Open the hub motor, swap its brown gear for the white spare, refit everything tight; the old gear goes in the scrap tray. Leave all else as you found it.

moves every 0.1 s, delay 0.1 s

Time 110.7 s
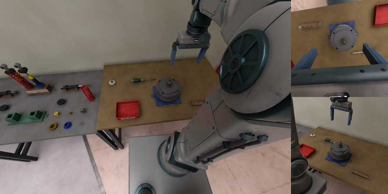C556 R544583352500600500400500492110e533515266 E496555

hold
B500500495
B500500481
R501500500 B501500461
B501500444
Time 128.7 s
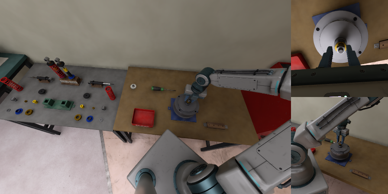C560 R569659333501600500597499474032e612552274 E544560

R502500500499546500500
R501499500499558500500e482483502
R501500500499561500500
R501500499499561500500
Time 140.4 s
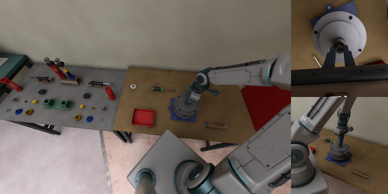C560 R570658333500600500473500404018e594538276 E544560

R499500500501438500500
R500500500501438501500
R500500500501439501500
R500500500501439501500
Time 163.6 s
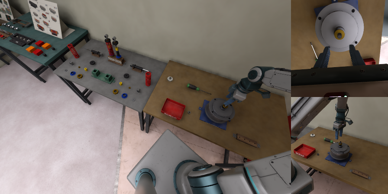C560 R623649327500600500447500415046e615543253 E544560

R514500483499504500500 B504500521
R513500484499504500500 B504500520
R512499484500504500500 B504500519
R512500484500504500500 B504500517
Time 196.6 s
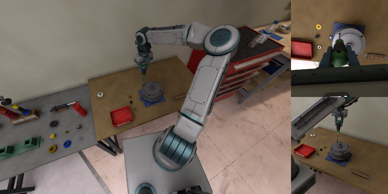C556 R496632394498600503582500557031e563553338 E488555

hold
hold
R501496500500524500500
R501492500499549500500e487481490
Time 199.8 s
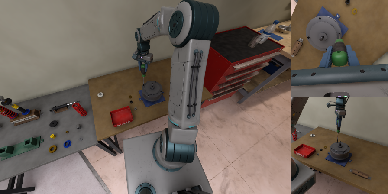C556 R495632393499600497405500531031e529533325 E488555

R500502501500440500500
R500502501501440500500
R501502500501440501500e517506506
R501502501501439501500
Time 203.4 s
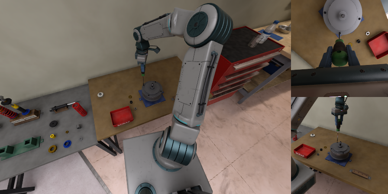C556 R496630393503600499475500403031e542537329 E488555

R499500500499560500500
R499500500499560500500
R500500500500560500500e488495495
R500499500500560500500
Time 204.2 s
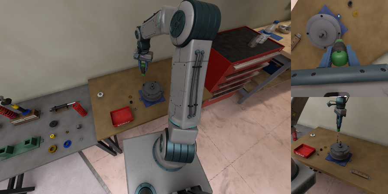C556 R495630393498600497409500540031e530532324 E488555

R500499500500560500500
R500500500500560500500
R500500500500560500500
R499500500500560500500
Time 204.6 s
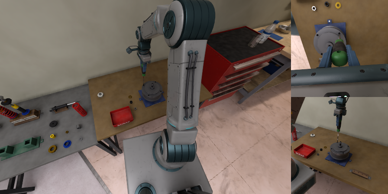C556 R495630393497600499471500596031e524531322 E488555

R499499500500560500500
R500499500500561500500e489498494
R501501500500561500500
R501503500500556500500
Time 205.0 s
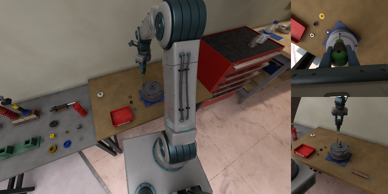C556 R495630393497600502554500584031e519529319 E488555

R500505500500536500500
R500506500500511500500
R500504500500479500500
R500502500500454500500
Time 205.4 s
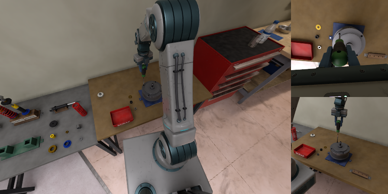C556 R495631394498600503582500557031e515530318 E488555

R500502500500441500500
R500502500500438501500
R500502500500438501500e518503508
R500502500500439500500
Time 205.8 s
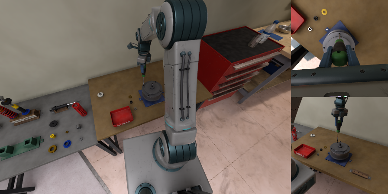C556 R495631393497600501515500599031e520530320 E488555

R500502500500438500500
R501502500500438500500
R501502500500438501500
R501502500500438501500
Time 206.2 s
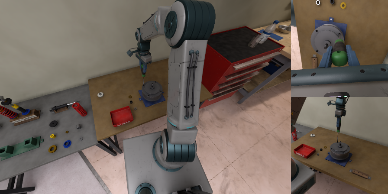C556 R495631393498600498434500575031e526532323 E488555

R501502500501438500500e516505508
R500502500501438500500
R501502501501438501500
R501502501500439501500
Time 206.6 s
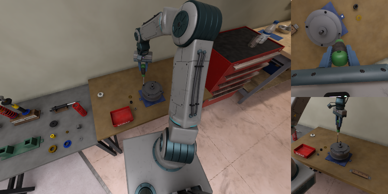C556 R495632393501600497400500498031e531534326 E488555

R501502501501439501500
R500502501501438501500e517507506
R500502501501438501500
R500502501501438501500
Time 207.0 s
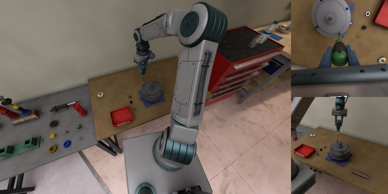C556 R495631393503600498436500423031e537536329 E488555

R500502501501438501500
R500502501501438501500e521509507
R500502501501438501500
R500502501500438501500
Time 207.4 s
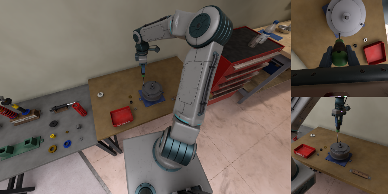C556 R496632393504600501518500402031e544539331 E488555

R500502501500438501500
R500502501500438501500e524516508
R500502500500438501500
R500501500501438502500
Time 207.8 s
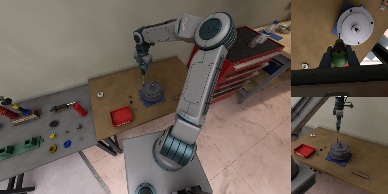C556 R496631394503600503587499450031e552543333 E488555

R500501500500438501500e525521510
R500501500500439501500
R500501501500439501500
R501501500500442501500
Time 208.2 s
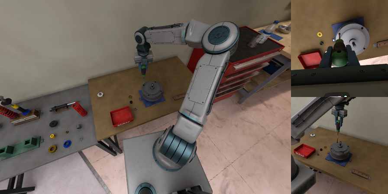C556 R496631394500600504594499533031e561551337 E488555

R501501500500462501500
hold
hold
R500501500500499500500
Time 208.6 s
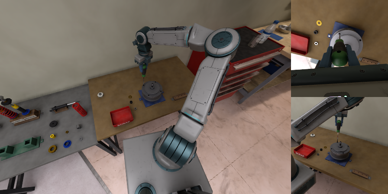C556 R496631394498600503571500570031e565556339 E488555

R500501500500503500500
R501496500499524500500e495492496
R501492501499547500500e489482491
R500492500499559500500e482477489
R499497499500562499500e479477489
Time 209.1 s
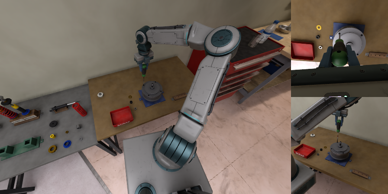C556 R496630394498600503590500543031e563553337 E488555

R500500499500562499500
R500500500500562500500
R500499500499563500500
R501499500499563500500
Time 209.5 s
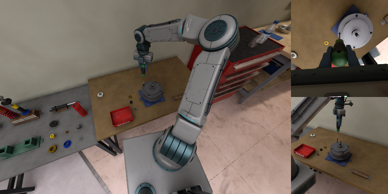C556 R496630394502600504591500458031e554544333 E488555

R500500500500562500500e480488493
R500500499500562499500
R500500499499563500500
R499499500499563500500
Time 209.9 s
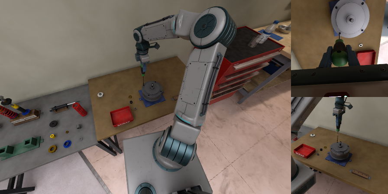C556 R496630393503600501523500403031e545538330 E488555

R500500500499562500500e484494496
R500500500500562500500
R500500500500562500500
R499499500499562500500e486495495
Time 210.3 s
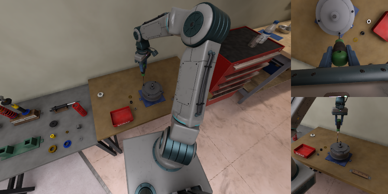C556 R496630393502600498439500421031e538535328 E488555

R499499500499562500500
R500500500499563499500
R499500499500563499500e488495494
R499500500500562500500
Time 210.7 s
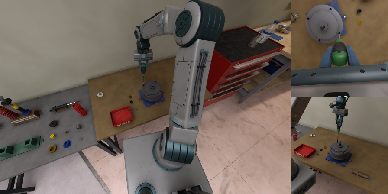C556 R495630393500600496400500499031e532533326 E488555

R500501500500562500500
R500503500500558500500
R500505500500538500500
R500505500500511500500
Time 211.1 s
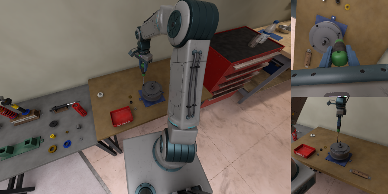C556 R495630393497600498435500576031e527532323 E488555

R500504500500477500500
R500502500500452500500
R501502500501440501500e516506508
R501502500500437501500
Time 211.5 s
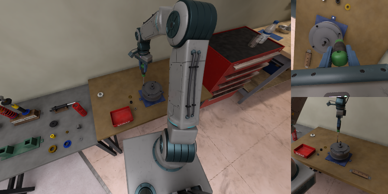C556 R495631393498600497421500561031e528532324 E488555

R501502500501436501500
R500502500501436500500
R500502501501436500500
R501502501500436501500e518507508
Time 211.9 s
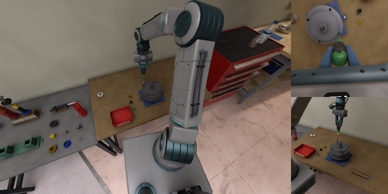C556 R495631393501600497403500478031e533534327 E488555

R501502501500436501500
R501502501501436501500
R500502500501436501500e520508506
R500502501501436501500
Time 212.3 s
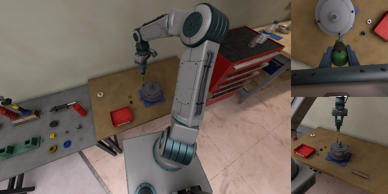C556 R495631393503600499457500410031e540537329 E488555

R501502501501436501500
R500502501501436501500
R499502501501436501500e523514508
R499502501500436501500
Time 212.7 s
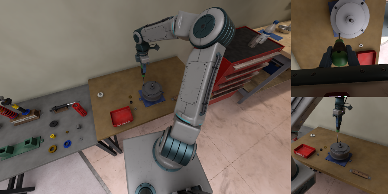C556 R496631393503600502543500410031e548540332 E488555

R500502501500436501500
R500501500501435501500e526520509
R500501500501435501500
R500501501500436501500
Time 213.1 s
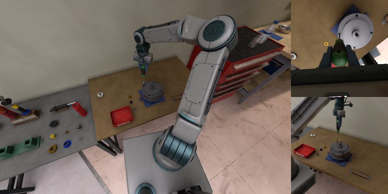C556 R496631394502600504598499478031e557546335 E488555

R500501501500437501500
R501501500500441501500
R501501500500461501500
R501501500500483501500
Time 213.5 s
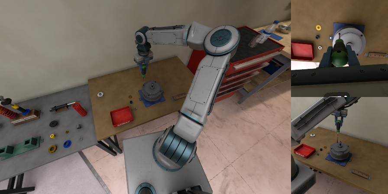C556 R496631394499600503579499561031e564555339 E488555

hold
hold
R501496501499525500500e495493497
R501492501499550500500e488481491
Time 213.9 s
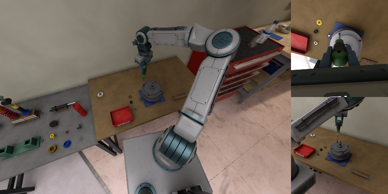C556 R496631394498600503570499572031e566556339 E488555

R499492500499561500500e482476489
R499497499500561499500e480477489
R500500500500562499500
R500500500499563500500
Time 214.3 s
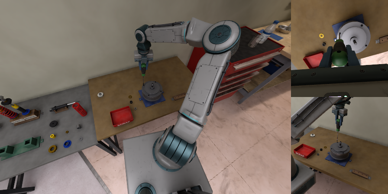C556 R496629394500600504600500502031e560548336 E488555

R501499499499563500500
R501500499500562500500
R500500500500562499500e480488493
R499500499499562499500
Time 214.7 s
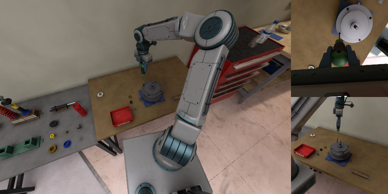C556 R496629394502600503564500423031e550541331 E488555

R499500500499563500500
R500499500500563500500
R500499499500562500500
R500500499499562500500e486494496
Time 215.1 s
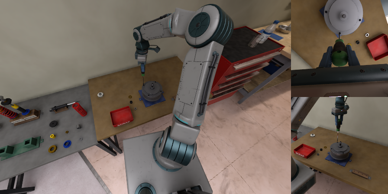C556 R496629393503600500480500402031e542537329 E488555

R499500500499562500500
R499500501499562500500
R499499500500562500500
R499499500500563500500e488495494
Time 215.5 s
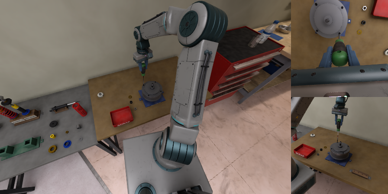C556 R495630393501600497411500454031e535535327 E488555

R500500500500563500500
R500500500499562500500
R500501500499562500500
R500503500500558500500
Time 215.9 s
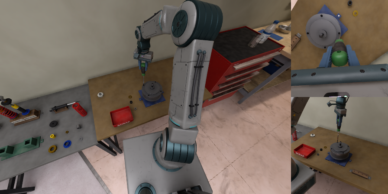C556 R495630393498600497409500541031e530532324 E488555

R499505500500538500500
R499505499500511500500
R500504500500478500500e508504506
R500503500500452501500
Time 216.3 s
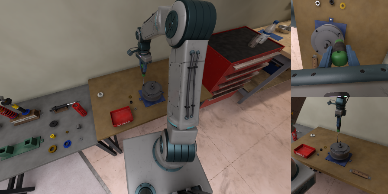C556 R495631393497600498443500582031e526532323 E488555

R501502500500439501500
R500502500501436501500
R500502500501437500500
R500502501500437501500e516507508
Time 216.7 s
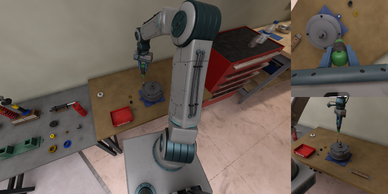C556 R495631393499600497402500520031e531533326 E488555

R501502501500436501500
R501502501501436501500
R501502500501437501500e518507505
R501502501501437501500
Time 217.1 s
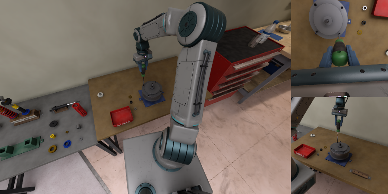C556 R495631393503600497423500436031e537536328 E488555

R501502501501436501500
R501502501501436501500
R500502501501436501500e522510507
R500502501501436501500
